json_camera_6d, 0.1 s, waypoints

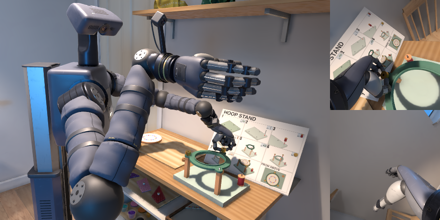R 150 -78 477, 100 4 -2, -3 33 -94, 96, tips 15 -12 123, 21 106 124, 4 106 125, -13 107 122, -28 104 102. L 263 188 1126, -5 96 27, -99 0 -17, 10, tips 18 -29 107, 18 -63 108, 6 -43 69, -10 -40 61, -21 -39 55. Base. Camera 600, 4 -96 -26
{"right": {"position": [0.150, -0.078, 0.477], "rotation": [0.035, -0.944, -0.327, -0.033, 0.326, -0.945], "gripper": 0.096, "thumb": [0.015, -0.012, 0.123], "index": [0.021, 0.106, 0.124], "middle": [0.004, 0.106, 0.125], "ring": [-0.013, 0.107, 0.122], "little": [-0.028, 0.104, 0.102]}, "left": {"position": [0.263, 0.188, 1.126], "rotation": [0.159, 0.273, -0.949, -0.986, -0.002, -0.165], "gripper": 0.010, "thumb": [0.018, -0.029, 0.107], "index": [0.018, -0.063, 0.108], "middle": [0.006, -0.043, 0.069], "ring": [-0.010, -0.040, 0.061], "little": [-0.021, -0.039, 0.055]}, "base": [0.000, 0.000, 0.000]}

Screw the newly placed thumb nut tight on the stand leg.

{"right": {"position": [0.151, -0.077, 0.477], "rotation": [0.035, -0.944, -0.328, -0.034, 0.326, -0.945], "gripper": 0.096, "thumb": [0.015, -0.012, 0.123], "index": [0.021, 0.106, 0.124], "middle": [0.004, 0.106, 0.125], "ring": [-0.013, 0.107, 0.122], "little": [-0.028, 0.104, 0.102]}, "left": {"position": [0.264, 0.189, 1.126], "rotation": [-0.575, 0.193, -0.795, -0.817, -0.187, 0.545], "gripper": 0.000, "thumb": [0.018, -0.037, 0.103], "index": [0.019, -0.053, 0.104], "middle": [0.006, -0.043, 0.064], "ring": [-0.010, -0.040, 0.059], "little": [-0.021, -0.040, 0.052]}, "base": [0.000, 0.000, 0.000]}
